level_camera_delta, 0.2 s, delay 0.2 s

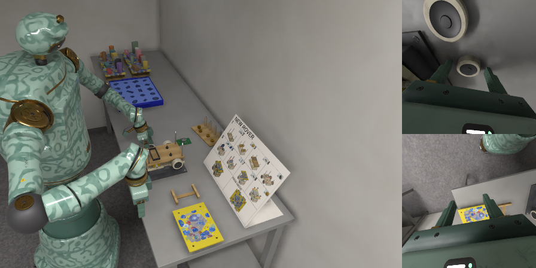R -159 785 646, 1 100 0, -39 0 92, 62. L -205 989 1202, 31 95 2, -7 0 100, 74. Base. Camera 1008, 4 59 80, 100 -6 0

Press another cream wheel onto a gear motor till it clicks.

R500500500 L500501500500500499464
